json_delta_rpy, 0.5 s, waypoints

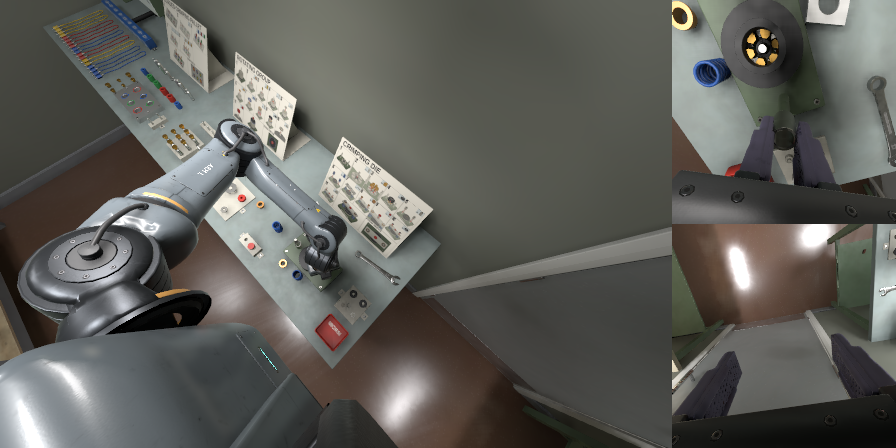R 355 -504 611, 0 0 -100, 0 100 0, 94. L 268 164 139, 1 0 -100, 87 -50 0, 23. Base. Head 45 69. Camera 200 39 930, 26 26 -93, 71 -71 0

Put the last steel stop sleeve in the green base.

{"left": {"position": {"x": -0.7, "y": 0.2, "z": -53.0}, "rotation": {"roll": -0.1, "pitch": -0.1, "yaw": 0.0}, "grip": 0.00}, "base": {"forward": -0.1, "left": 0.0, "turn_left": 0.0}, "head": {"pan": -0.1, "tilt": 0.0}}
